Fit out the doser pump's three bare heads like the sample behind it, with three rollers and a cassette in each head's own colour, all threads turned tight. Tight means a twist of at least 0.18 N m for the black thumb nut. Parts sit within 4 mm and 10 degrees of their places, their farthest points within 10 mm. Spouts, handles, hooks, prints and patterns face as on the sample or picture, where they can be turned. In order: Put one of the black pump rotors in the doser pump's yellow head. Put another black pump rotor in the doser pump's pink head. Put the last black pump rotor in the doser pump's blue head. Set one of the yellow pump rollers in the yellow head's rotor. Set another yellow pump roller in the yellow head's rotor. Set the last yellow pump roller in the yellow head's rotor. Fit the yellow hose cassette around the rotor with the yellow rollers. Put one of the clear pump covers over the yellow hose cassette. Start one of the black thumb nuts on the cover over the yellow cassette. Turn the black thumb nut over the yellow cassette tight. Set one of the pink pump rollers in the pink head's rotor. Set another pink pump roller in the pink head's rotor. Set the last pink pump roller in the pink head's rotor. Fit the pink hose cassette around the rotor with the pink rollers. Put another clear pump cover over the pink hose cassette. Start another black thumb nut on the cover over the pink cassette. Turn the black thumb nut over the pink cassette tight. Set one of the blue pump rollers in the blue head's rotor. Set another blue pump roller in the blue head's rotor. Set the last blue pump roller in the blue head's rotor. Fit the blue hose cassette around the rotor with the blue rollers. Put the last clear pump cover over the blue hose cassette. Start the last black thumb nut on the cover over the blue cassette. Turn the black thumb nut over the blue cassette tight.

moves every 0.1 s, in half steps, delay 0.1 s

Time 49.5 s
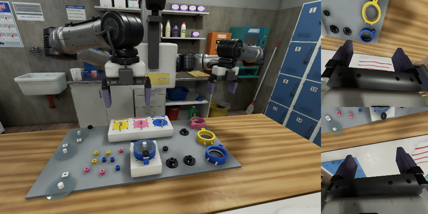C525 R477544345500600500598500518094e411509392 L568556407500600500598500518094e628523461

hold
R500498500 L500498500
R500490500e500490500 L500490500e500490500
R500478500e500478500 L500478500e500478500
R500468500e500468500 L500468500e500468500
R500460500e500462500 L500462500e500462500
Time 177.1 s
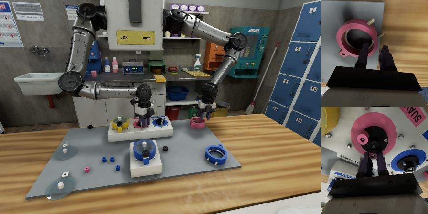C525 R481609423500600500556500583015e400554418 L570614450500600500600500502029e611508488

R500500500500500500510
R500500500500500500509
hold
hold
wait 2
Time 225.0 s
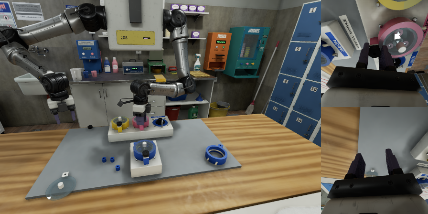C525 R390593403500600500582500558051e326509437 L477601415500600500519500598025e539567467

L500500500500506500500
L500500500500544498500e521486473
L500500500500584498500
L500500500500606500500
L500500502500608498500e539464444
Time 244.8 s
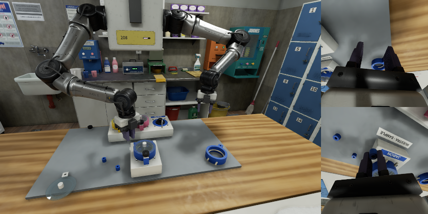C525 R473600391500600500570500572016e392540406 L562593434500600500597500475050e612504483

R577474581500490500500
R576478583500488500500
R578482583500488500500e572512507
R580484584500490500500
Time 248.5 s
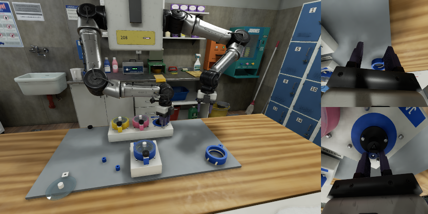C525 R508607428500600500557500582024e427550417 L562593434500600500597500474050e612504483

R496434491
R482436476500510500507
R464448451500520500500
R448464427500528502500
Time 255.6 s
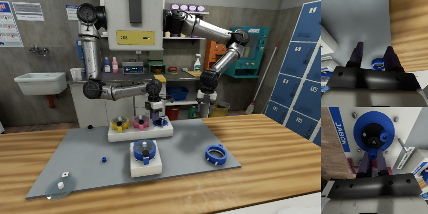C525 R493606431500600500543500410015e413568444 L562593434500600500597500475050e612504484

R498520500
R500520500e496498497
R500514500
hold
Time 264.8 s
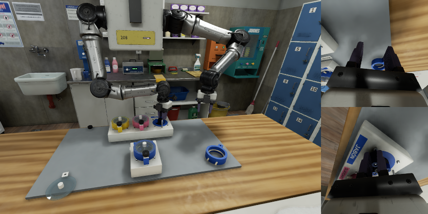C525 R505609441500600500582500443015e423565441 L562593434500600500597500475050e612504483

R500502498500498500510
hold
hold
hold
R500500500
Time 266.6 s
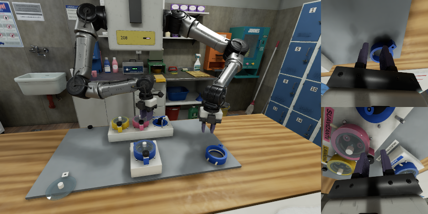C525 R478596410500600500583500444030e398558424 L557605392500600500599500484029e595518452

R424504415e435472476 L489542425500494500500
R424506415e441472479 L493542450
R424508415e447472480 L496536475
R426510415e450470483 L503522496
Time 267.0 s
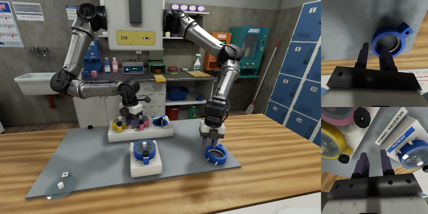C525 R464596394500600500583500444030e385552420 L555612381500600501599500486029e585524443

R426512415 L502508500
R426512413
R426516415500498500500
R426518417
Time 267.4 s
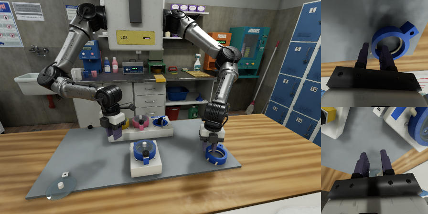C525 R446600374500600500583500445030e377546417 L555614380500600500599500486029e585524443

R426516415
R426518415
R426522415
R426526417
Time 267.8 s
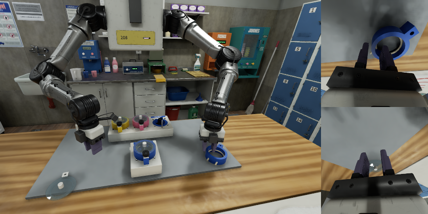C525 R433603359500600501584500445030e375542414 L555614380500600500599500486029e585524443

R428528418
R431532420e521480471
R438538428
R456540449
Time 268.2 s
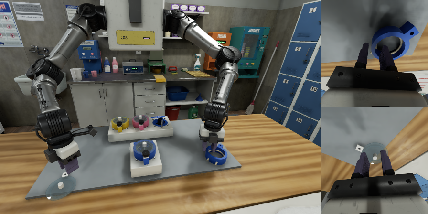C525 R418609342500600501584500445030e379538408 L555614380500600500599500486029e585524443

R476538473
R494524491
hold
hold
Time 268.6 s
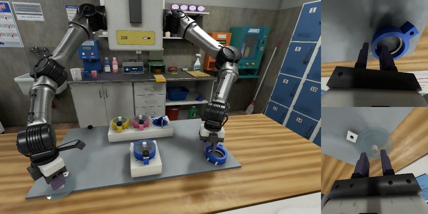C525 R413616337500600501584500445030e384538406 L555614381500600500599500486029e585524443

hold
R500502502500498500500
hold
R500504500500500500500 L500504500
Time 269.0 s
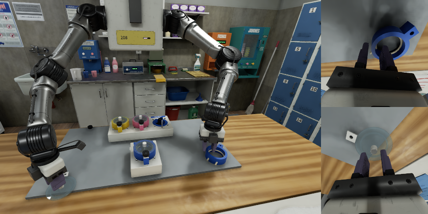C525 R413616337500600500584500446030e384538406 L555614380500600500599500486029e585524443

R500512500500502500500 L500512498
R502520500 L500522498
R500522500500502500500 L500526500
R502520500 L500522502
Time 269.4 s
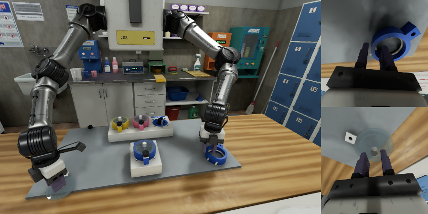C525 R413618337500600500584500445030e386539406 L555617380500600500599500486029e583527443

R500518500
R500514500
hold
R500502500
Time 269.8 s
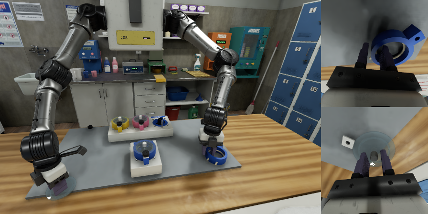C525 R413622337500600500583500444030e389540406 L555619380500600500599500486029e582527443

hold
R500500500500500500470 L500500500500500500471
hold
hold
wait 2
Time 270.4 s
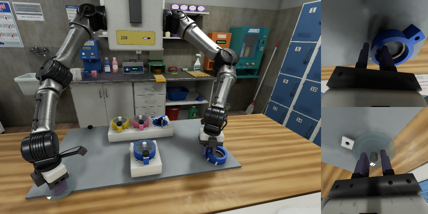C525 R413622337500600500583500445021e389540406 L555619380500600500599500486018e582527443

hold
hold
hold
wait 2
L498482502500502500500
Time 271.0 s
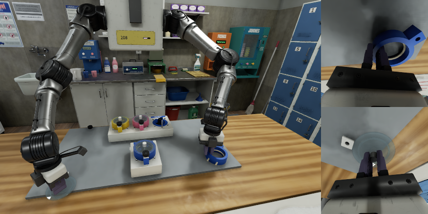C525 R413622337500600500583500445014e389540406 L555619380500600500599500486012e582527443

L493464507500508500500e522474504
L487456516500520500500
L479462527500530500500
L473468536500536500500
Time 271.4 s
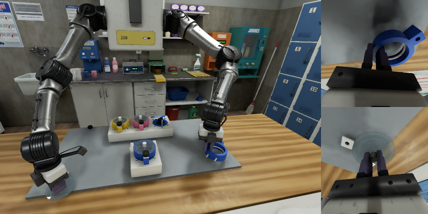C525 R413622337500600500583500445014e389540406 L553611383500600500597500474012e587522444

L471472537500540500500
L473472536500540500500
L472474533502540500500
L473476536502540500500
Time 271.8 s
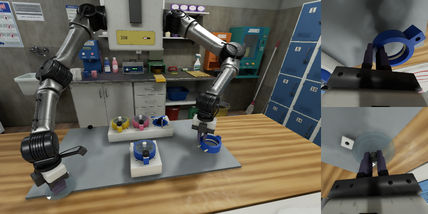C525 R413622337500600500583500445014e389540406 L547605391501600500585500448012e591519447

L471478535500540500500
L473478538500540500500e511484504
L471478535500540500500e510482500
L471480535500540500500
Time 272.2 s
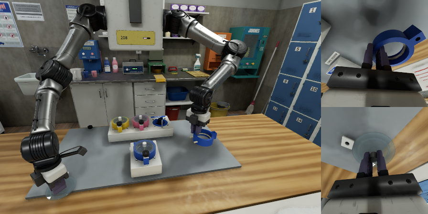C525 R413622337500600500583500445014e389540406 L542601398501600500569499428012e594516448

L471480535502540500500
L471480535502540500500
L471480535500540500500
L473482538500540500500
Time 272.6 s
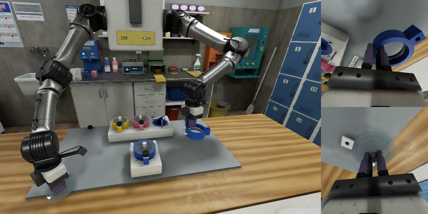C525 R413622337500600500583500445014e389540406 L535597406500600500542500409012e595514448

L473482536500540500500
L472482533500540500500
L471484535502540500500
L471484537502540500500
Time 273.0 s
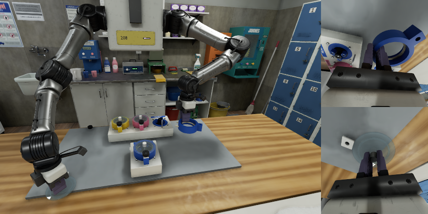C525 R413622337500600500583500445014e389540406 L530593413500600500518500402012e595512448

L471484535500538500500e496490489
L471486535500540500500
L472486533500540500500
L471486537500540500500
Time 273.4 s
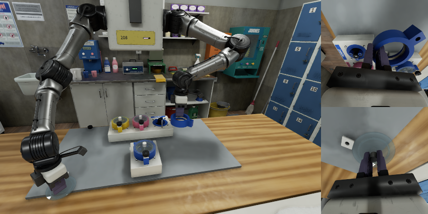C525 R413622337500600500583500445014e389540406 L524590420500600500489500401012e594511446

L471486537500540500500
L471488535500540500500
L473490536502540500500
L473492536502538500500
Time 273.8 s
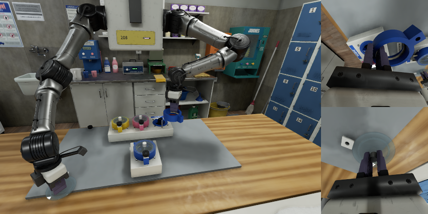C525 R413622337500600500583500445014e389540406 L517587429500600500458500409012e592511443

L471492535500538500500
L471494535500540500500
L473498534500540500500e478502476
L476506530500534500500e480504478
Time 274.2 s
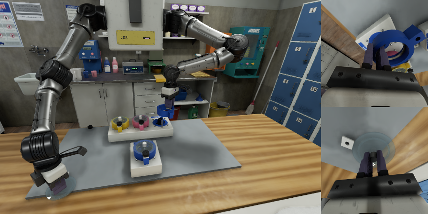C525 R413622337500600500583500444014e389540406 L512586435501600500436500423012e588512439

L479512525500526502500
L487522516502516500500
L495528507500508500500
L497520504500504500500
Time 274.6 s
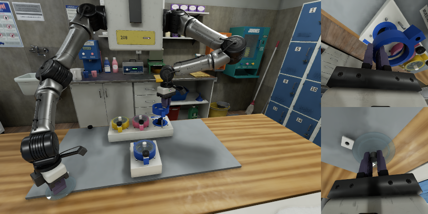C525 R413622337500600500583500445014e389540406 L509590439500600500424500434012e585515437

L500508502
hold
hold
L502504500
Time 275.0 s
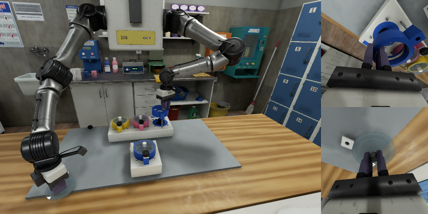C525 R413622337500600500583500445014e389540406 L509591440500600500424500435012e585515437

L502508500
L502512500
L500514500
L500516500
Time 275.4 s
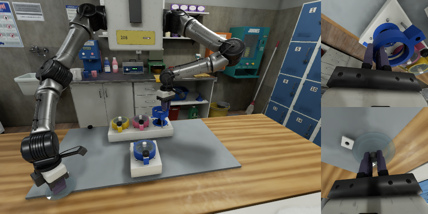C525 R413622337500600500583500445014e389540406 L509594440500600500424500435012e584516437

L500516500
L500516500
L500516500
L500512500
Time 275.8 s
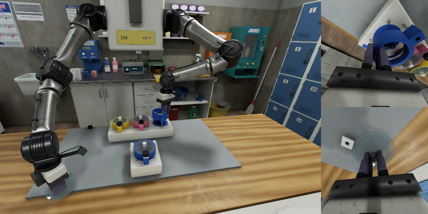C525 R413622337500600500583500445014e389540406 L509597440500600500424500435012e584518438

hold
hold
hold
L500510500
L500520500
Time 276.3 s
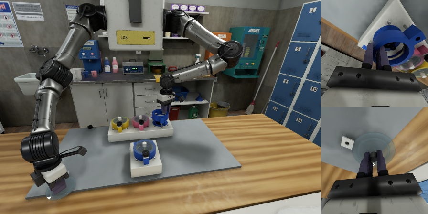C525 R413622337500600500583500445014e389540406 L509598440500600500424500435012e584519438

L500524500
L500522500
L500520498
L500518500
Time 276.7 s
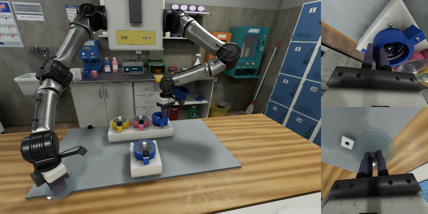C525 R413622337500600500583500445014e389540406 L509603440500600500424500435012e582521438

L500516500
L500514500
hold
hold
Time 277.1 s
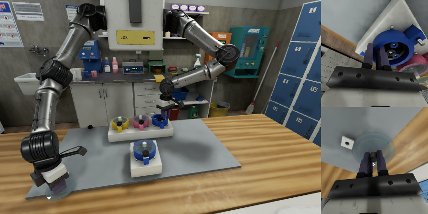C525 R413622337500600500583500445014e389540406 L509606440500600500424500435012e582523439

hold
L500502500500500500510
hold
hold
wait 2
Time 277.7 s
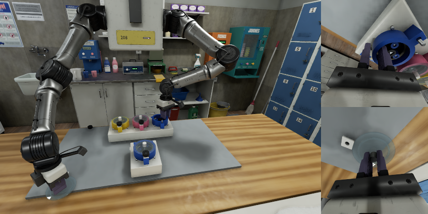C525 R413622337500600500583500445014e389540406 L509606440500600500424500435022e582523439

hold
R502490500500498500500 L502490500500498500500
R506470503500496500500 L504472501500496500500
R514454515500488500500 L509464498500490500500
R523450529500476500500 L515470497500480500500
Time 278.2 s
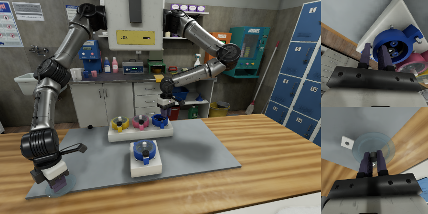C525 R415616338500600500585500448014e384539407 L510602439500600500426500433022e584521439

R533456541500466500500 L523480498500472500528
R541464544500462500500 L531486499500466500500
R543470544500460500500e473494505 L535488498500462500500
R541472544502460500500 L535490498500460500500
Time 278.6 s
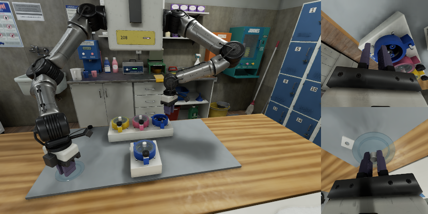C525 R423608348500600499597500475014e376539410 L516598439500600500447500415030e590518445

R541474544502460500500 L533492496500460500500
R541478544500460498500 L533492496500460500500
R543480544500460498500 L533494496500460500500e526486527
R540480546500460500500 L533494498500460500500
